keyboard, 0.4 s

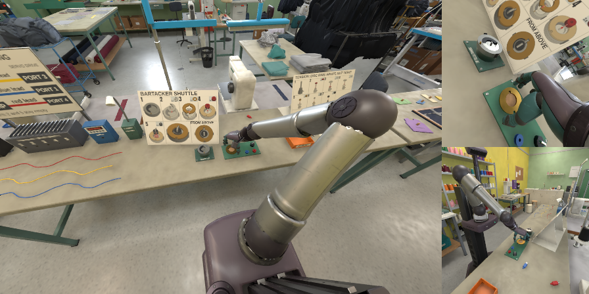R 61 642 515, 0 100 0, -68 0 74, 80, tips 15 -1 124, 24 94 126, 6 94 125, -10 40 66, -22 39 60. Camera 675, 0 78 63, 100 0 0

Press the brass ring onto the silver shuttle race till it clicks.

> f5 x1
